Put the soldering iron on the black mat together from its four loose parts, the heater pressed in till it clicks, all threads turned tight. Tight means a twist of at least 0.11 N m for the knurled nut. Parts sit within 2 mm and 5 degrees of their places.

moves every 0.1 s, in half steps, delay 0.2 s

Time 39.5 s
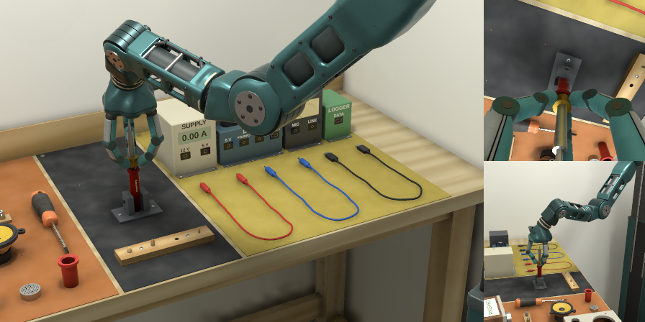C526 R452659576499600501523501403020t500481653i514508652m484509654e510610520

R487500536t500497500i504502500m505497498
R472502530t500496500m506497496
R468502522i502501500m509495495
R468500504m509495495
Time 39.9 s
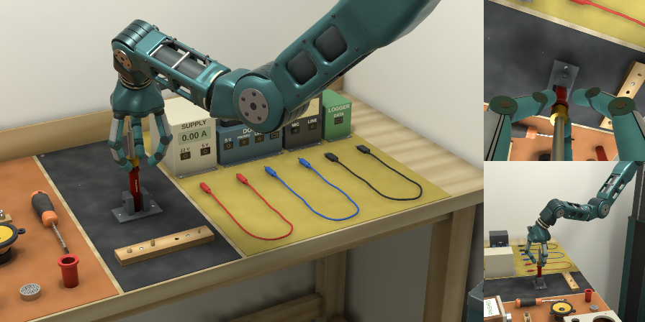C526 R454660579499600499523500403032t500480652i518510653m473516656e510609523

R468496486m504498498
R476496470m499500501
R481498462
R489500454
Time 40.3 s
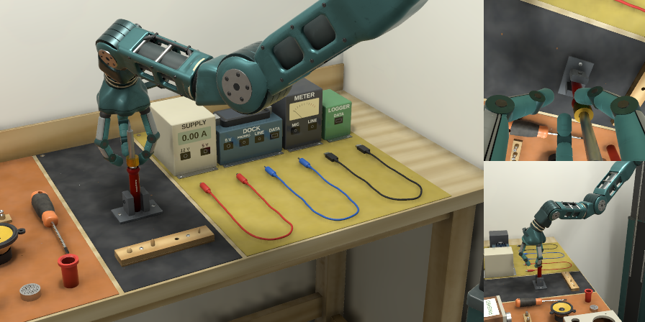C526 R447661581500600500523500403029t500477652i521512653m482511651e505603525

R499500458i491495496
R514502468i490494496
R528502480500500500500i496498498
R538498493i500500501
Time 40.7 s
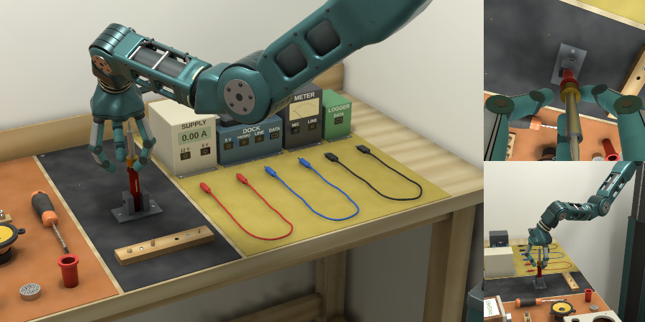C526 R446660574500600500523500403031t500477652i522513653m480511652e505606520

R544500505t500501500i502501501
R546502517t500506499
R538502523t500511497
R520500530t500511497
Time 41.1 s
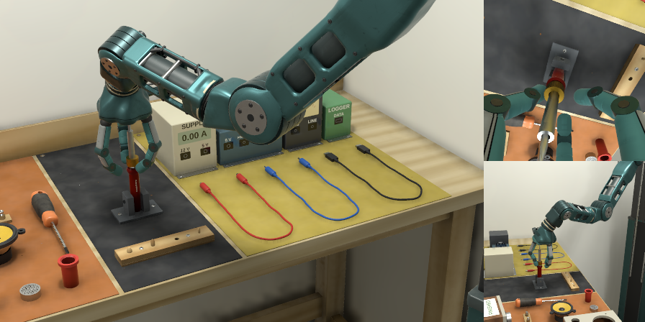C526 R450660572499600501524502403035t500468655i520511652m480511652e511612518

R504500534t500504498
R486500532t500499500
R474500534
R466500532
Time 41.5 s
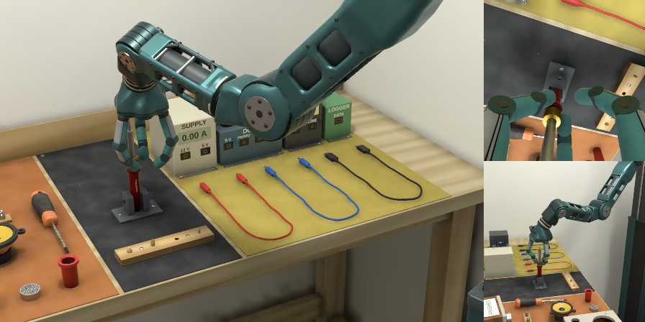C526 R456660577500600500523500403030t500479652i520512652m478513653e512612521

R466502518t500499501m510494497
R468500500m510494497
R470498484m503498499
R476496472m499500500
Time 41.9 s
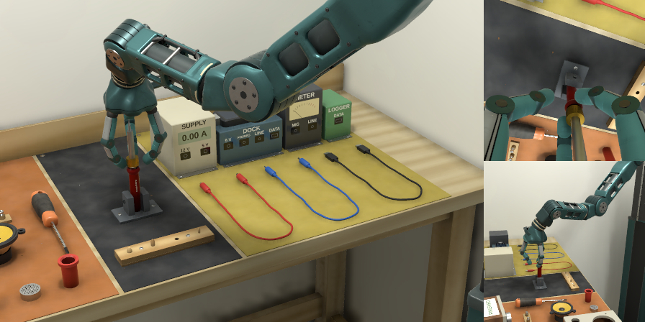C526 R450661582500600500523500403032t500477652i520512652m478513653e507605524

R481498462
R491500458i494497498
R501500460i490494497
R516502468i490494497
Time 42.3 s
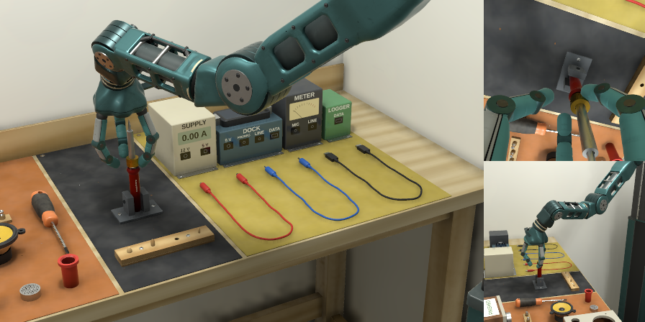C526 R447660578500600500523500403036t500477653i528516655m481511652e504604523

R528502478i496498499
R536500493i500500501
R544502505t500502499i502501501
R546504517
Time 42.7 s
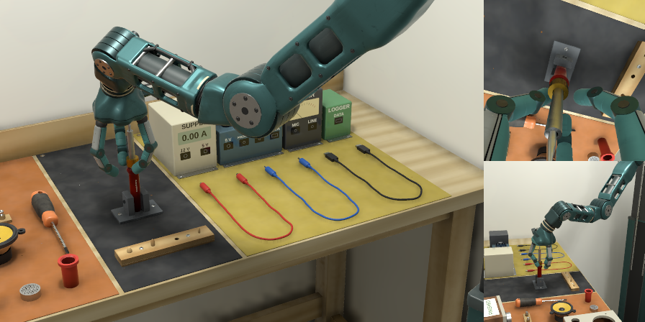C526 R448660571499600501523501403030t500475653i518511652m480512652e508610518

R538504523t500511496
R520498530t500511496
R504498534t500504499
R486500532t500499501
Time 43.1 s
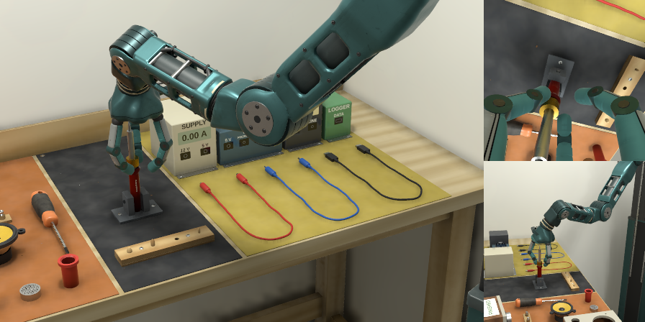C526 R455661574499600500523500403031t500475653i520512653m480512652e512613519

R474500534
R466500530t500498501
R468502518m510494497
R468500500m510494497
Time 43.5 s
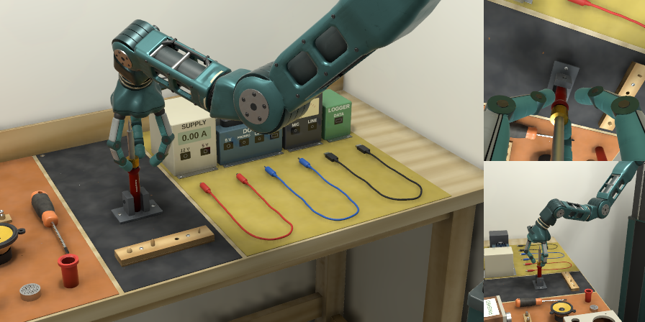C526 R454660579500600500524500403035t500478652i520512653m472516654e510609523

R470498484m503498499
R476498472m499500501
R481498462m498501501
R493500460i494497498
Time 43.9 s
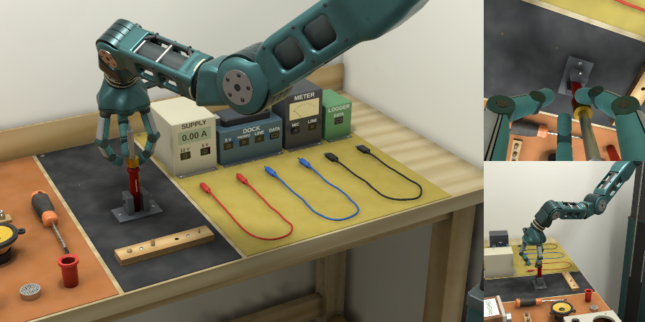C526 R448660581500600500523500403029t500477653i521512653m482510652e505603525

R502502466i490494497
R506502480i490494496
Ri495497498
R506498502i501500500
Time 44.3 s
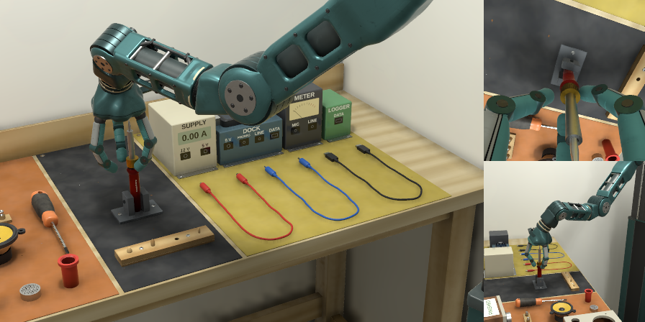C526 R446660574500600501523501403032t500477653i523513653m480511653e506607520

hold
hold
R508502490
R520502482
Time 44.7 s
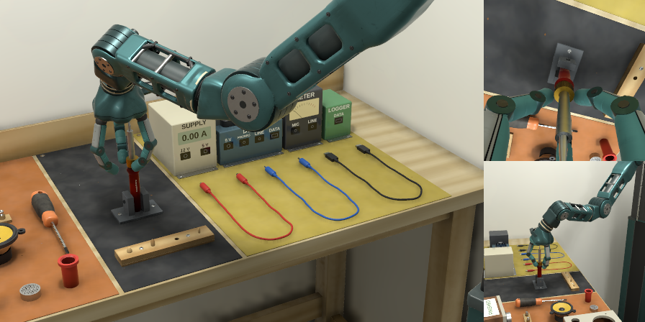C526 R447660573500600500523500403029t500477653i519511652m480511653e507608520

R530502488
R540502499
R542504513t500507498
R534504520t500511497
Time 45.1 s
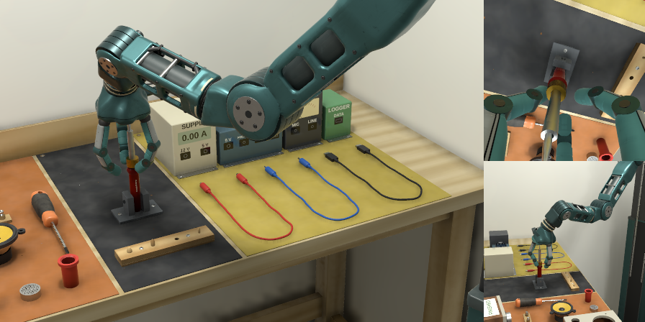C526 R449660572498600501523501403034t500470654i520512652m480511653e509611518

R518500528t500510496
R504498534t500504499
R488500534t500499500
R474500534t500497501
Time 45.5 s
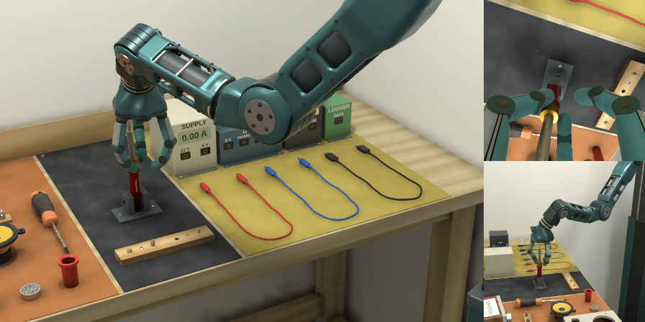C526 R456660576499600500523500403029t500478652i520512652m480511653e512612520

R466500530
R466502518m510494497
R466500502m510494496
R470498486m504498498
